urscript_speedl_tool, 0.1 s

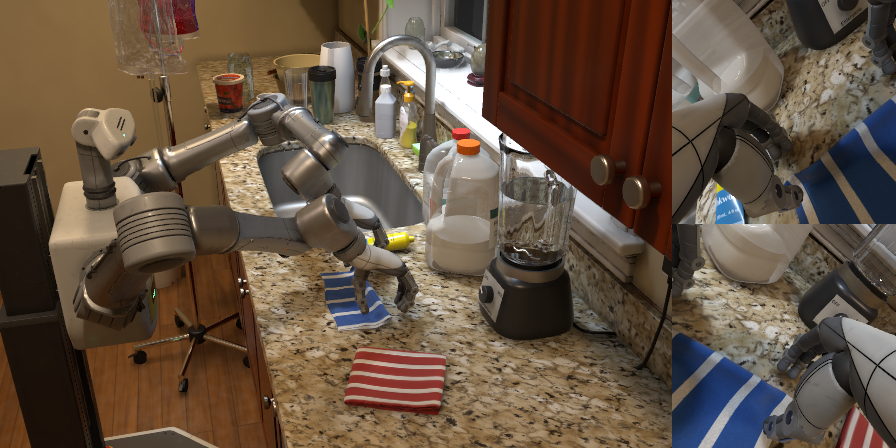R 68 778 1224, 1 100 1, 97 -1 24, 54, tips 13 16 134, 24 86 135, 6 86 135, -11 86 131. L 33 775 1394, 2 100 0, -99 2 -16, 41, tips 14 -22 134, 25 -79 135, 6 -79 135, -11 -79 131. Camera 1730, -1 44 90, 100 3 0

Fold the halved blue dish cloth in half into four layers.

speedl(in_tool([0.035, -0.020, -0.057, -0.11, -0.02, -0.50]), a=5) # right
rq_move(123) # right
set_thumb([0.000, 0.000, 0.000]) # right
set_index([0.000, 0.000, 0.000]) # right
set_middle([0.000, 0.000, 0.000]) # right
set_ring([0.000, 0.000, 0.000]) # right
speedl(in_tool([-0.081, 0.003, -0.201, 0.00, 0.00, 0.00]), a=5) # left
rq_move(155) # left
set_thumb([0.000, 0.000, 0.000]) # left
set_index([0.000, 0.000, 0.000]) # left
set_middle([0.000, 0.000, 0.000]) # left
set_ring([0.000, 0.000, 0.000]) # left
